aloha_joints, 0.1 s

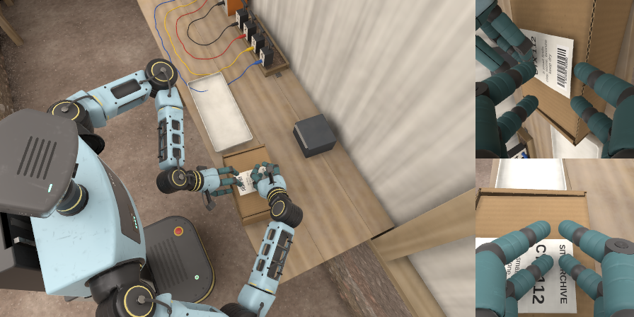R joints 44 33 -56 89 93 -52 36, 516 9 107, 12 82 -56, 99 -12 3, 6, tips 18 -11 131, 19 11 131, -19 11 131, -19 -9 130. L joints 77 24 -107 131 20 -93 104, 406 10 122, 74 -11 -67, -66 10 -74, 33, tips 18 25 132, 19 -24 131, -19 -24 131, -19 24 131. Torso joints 703. Base. Camera 283 -329 1101, 16 38 -91, 90 -43 -1
[1.350, 0.424, -1.868, 2.292, 0.342, -1.625, 1.822, 0.29, 0.018, 0.025, 0.132, 0.019, -0.024, 0.131, -0.019, -0.024, 0.131, -0.019, 0.024, 0.131, 0.771, 0.573, -0.969, 1.560, 1.626, -0.908, 0.634, 0.05, 0.018, -0.011, 0.131, 0.019, 0.011, 0.131, -0.019, 0.011, 0.131, -0.019, -0.009, 0.130, 0.703, 0.000, 0.000, 0.000]

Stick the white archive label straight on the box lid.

[1.367, 0.513, -1.872, 2.444, 0.338, -1.691, 1.834, 0.36, 0.018, 0.028, 0.132, 0.019, -0.028, 0.131, -0.019, -0.028, 0.131, -0.019, 0.028, 0.132, 0.762, 0.618, -0.970, 1.640, 1.604, -0.893, 0.701, 0.05, 0.018, -0.011, 0.131, 0.019, 0.011, 0.131, -0.019, 0.011, 0.130, -0.019, -0.015, 0.133, 0.702, 0.000, 0.000, 0.000]
